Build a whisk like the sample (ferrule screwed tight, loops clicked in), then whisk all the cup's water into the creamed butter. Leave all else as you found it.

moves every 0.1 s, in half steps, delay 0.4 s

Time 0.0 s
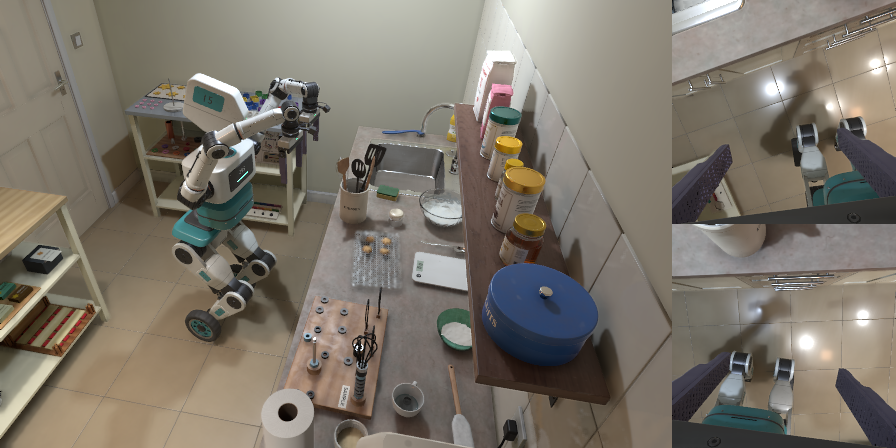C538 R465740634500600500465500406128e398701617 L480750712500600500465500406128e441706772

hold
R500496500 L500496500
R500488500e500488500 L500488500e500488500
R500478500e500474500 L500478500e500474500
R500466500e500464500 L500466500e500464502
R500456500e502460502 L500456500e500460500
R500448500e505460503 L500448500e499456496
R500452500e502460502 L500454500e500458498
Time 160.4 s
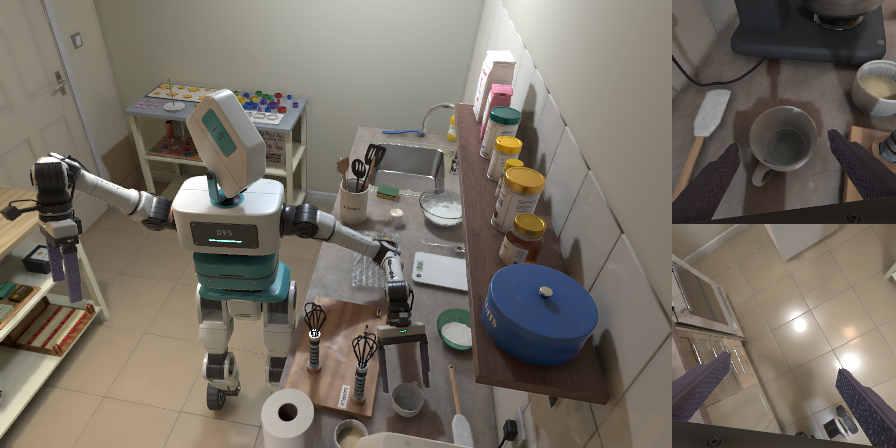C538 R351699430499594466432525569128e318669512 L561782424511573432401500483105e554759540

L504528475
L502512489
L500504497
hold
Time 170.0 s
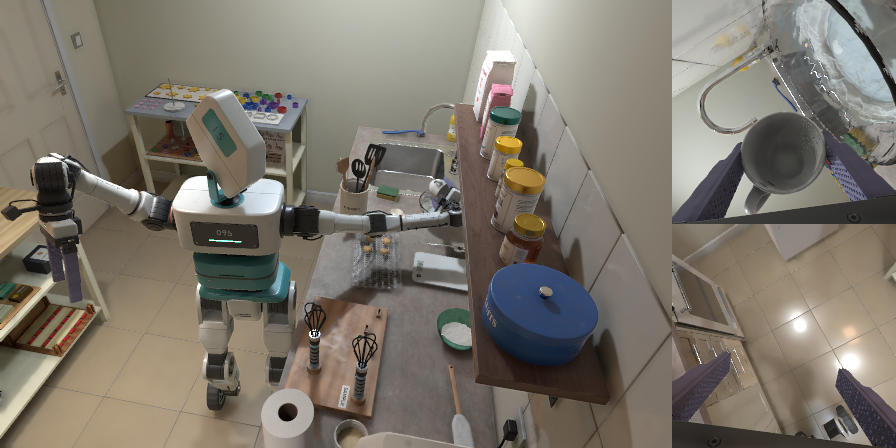C538 R351699431499594466432525569128e318669512 L619757644497518598458589482087e546754574

L486518515442500453500
L490510510443500450500
L493500508443500450500
L495492504443500450500
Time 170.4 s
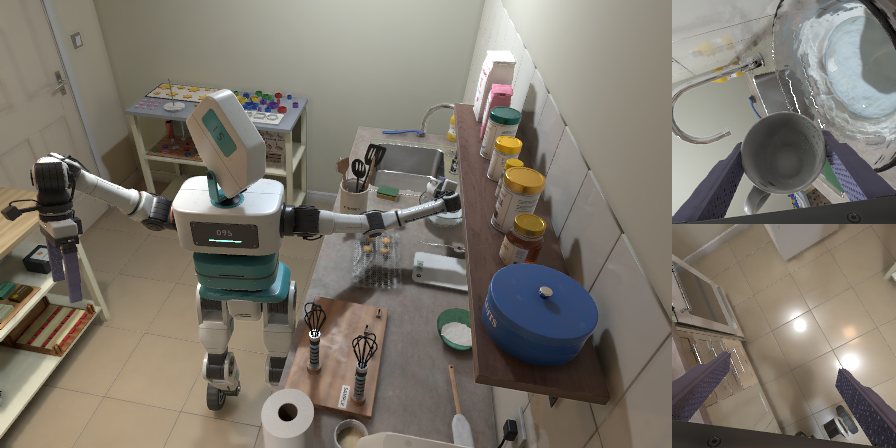C538 R351699430499594466432525569128e318669512 L617760646505544590478588458087e544755576

L500482493443498450500e474482545
L503474480446498455500e446476575
L500476463464502472500e457492550
L498486441486506491500e486510508
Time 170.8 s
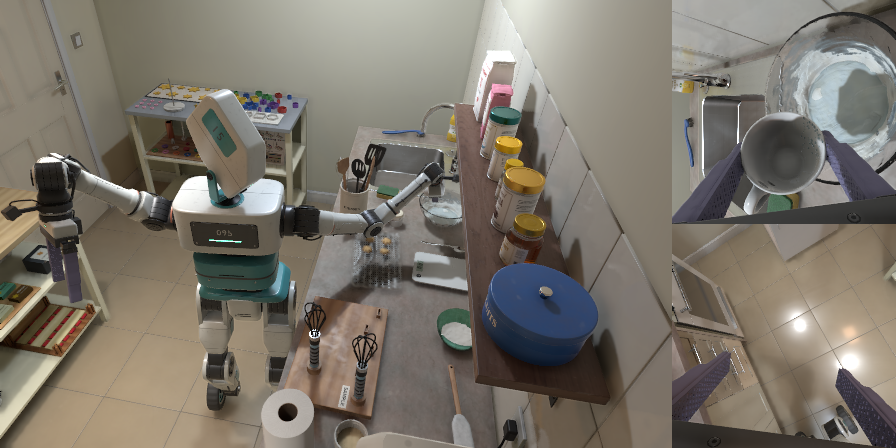C538 R351699430499594466432525569128e318669512 L615762648528573562507563423087e542757579

L495498416496512501500
L490504400492518503500
L485508396491520504500
L482508393492520503500
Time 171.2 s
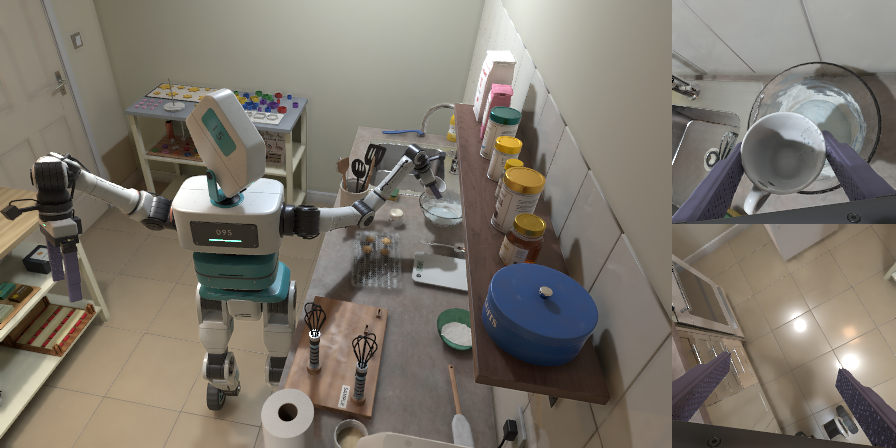C538 R351699431499594466432525569128e318669512 L615757642549579536520531407087e534754589

L480510390492520503500e490528487
L480512390491522504500e479520506
L480512390491522504500e475512516
L480510390492522503500e472504523
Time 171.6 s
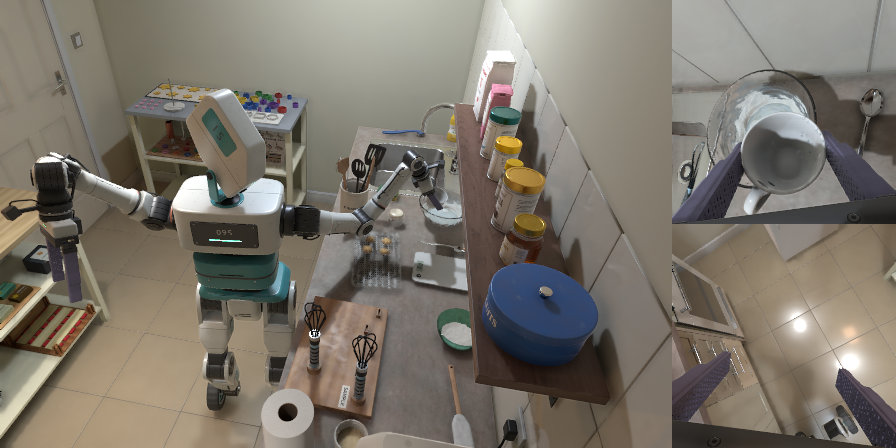C538 R351699431499594466432525569128e318669512 L613757621552581527507527404087e534760585

L479508388492522503500e474496525
L477506390492522503500e482494519
L478502391492522503500e494492512
L478500391492522503500e504492505
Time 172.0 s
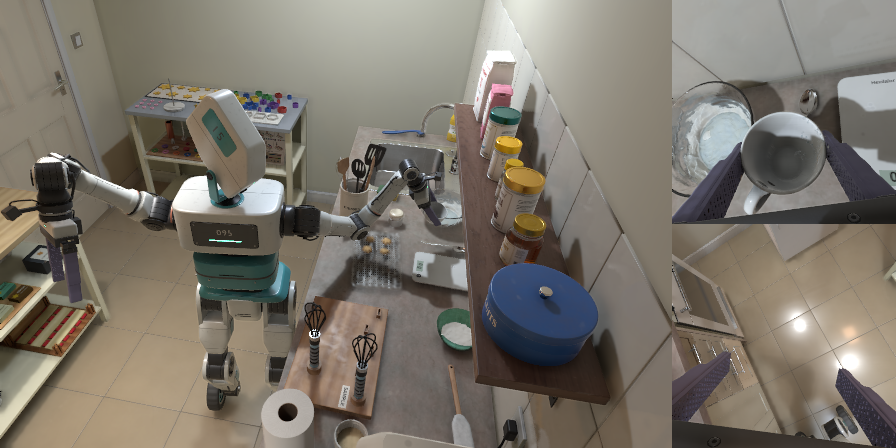C538 R351699431499594466432525569128e318669512 L609760597554583514492521403087e530765584

L478498391492522503500e509492498
L480496390492522503500e515492494
L480492390491522502500e522492489
L477490390493522500500e524484492
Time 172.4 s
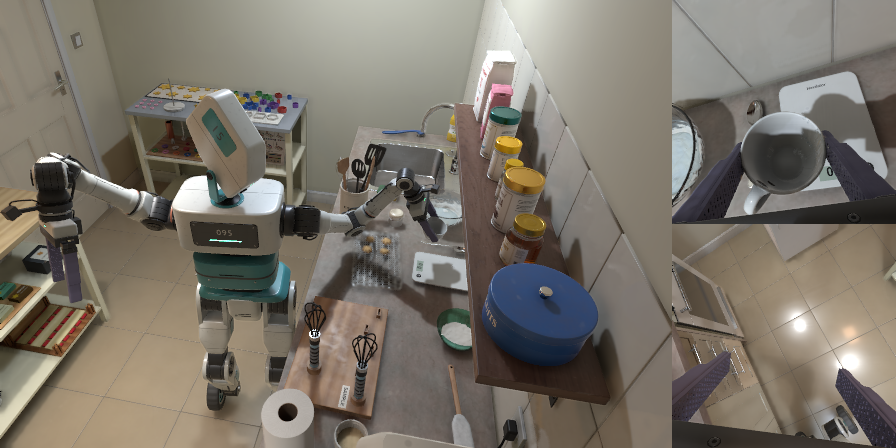C538 R351699431499594466432525569128e318669512 L604760572554584501476516404087e526765588

L477488390494522502500e526476495
L478486391494520502500e534478485
L478486391493520500500e538488471
L477486392493522500500e541490462
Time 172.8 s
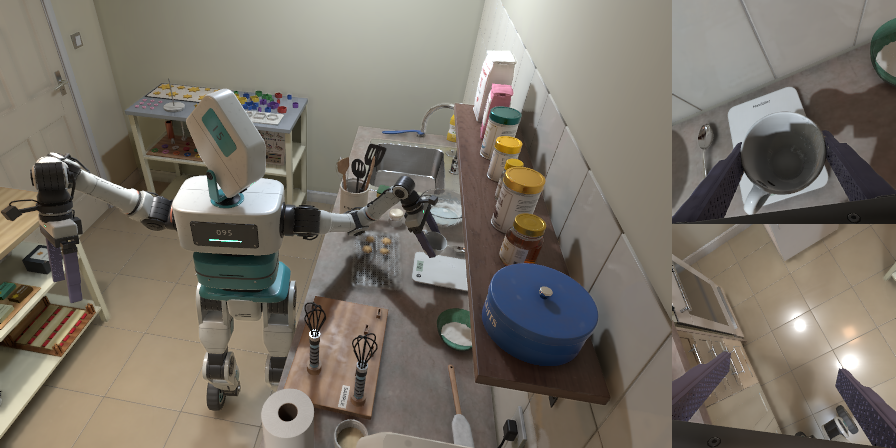C538 R351699430499594466432525569128e318669512 L599759548552584487460511409087e529763587

L477486392493522500500e540488460
L477488392493520500500e538486461
L475490394493520500500
L474490392493522500500
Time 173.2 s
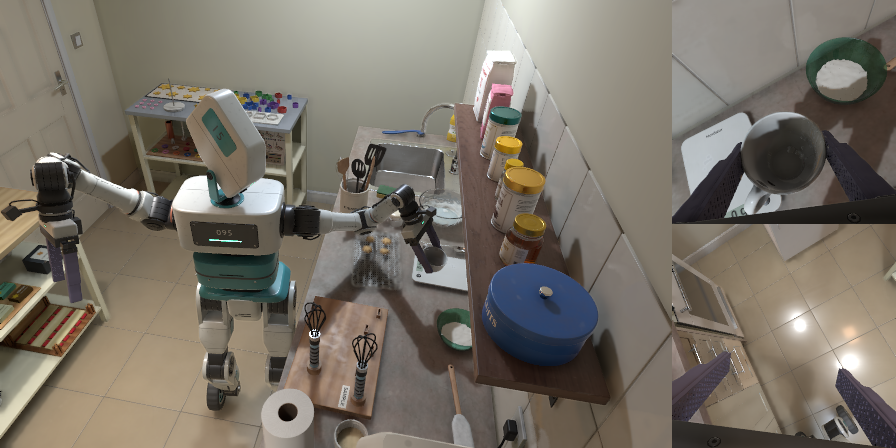C538 R351699430499594466432525569128e318669512 L594757524549584476447507416087e536758583

L474492392494522499500
L474494395494520499500
L474496395494520499500
L472498393494520499500
